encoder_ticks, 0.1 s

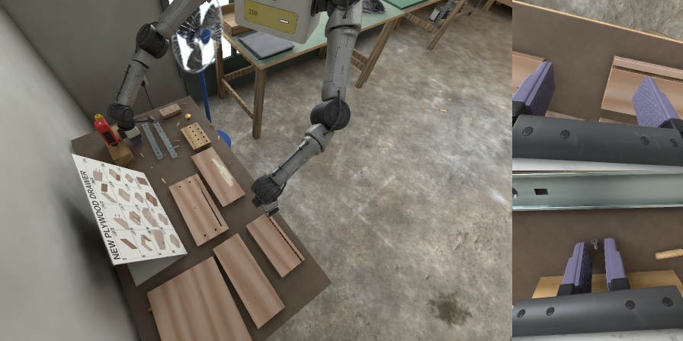R joints 42 37 -62 46 66 -62 28, 544 -441 799, 0 1 -100, 40 92 1, 19. L joints 50 21 -59 47 59 -85 -9, 589 244 871, -20 -3 -98, 48 87 -13, 94. Torso joints 503. Base. Camera 961 343 1700, -50 -19 -85, -43 90 5
2526,2472,1345,2567,2799,1344,2371,19,2619,2282,1373,2588,2725,1079,1947,94,503,0,0,2048

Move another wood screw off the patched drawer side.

2524,2501,1345,2651,2785,1314,2432,30,2619,2282,1373,2588,2725,1079,1947,94,503,0,0,2048
